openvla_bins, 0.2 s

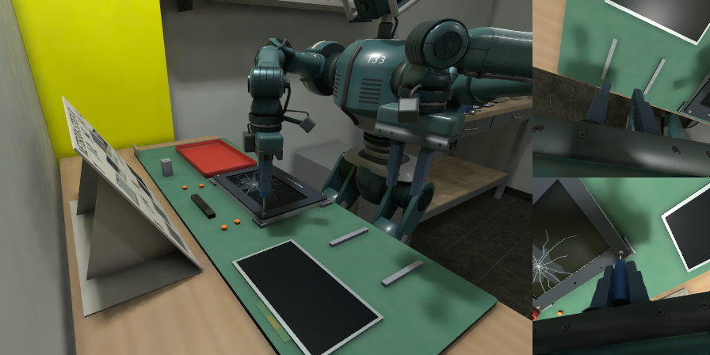R -4 13 663, -2 91 41, 19 40 -89, 17. L 226 9 503, -2 91 41, -65 -32 69, 30. Base. Camera 392, 2 -91 -41

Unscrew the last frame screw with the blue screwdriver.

128 128 128 129 56 96 0 128 128 128 128 128 128 69 128 128 128
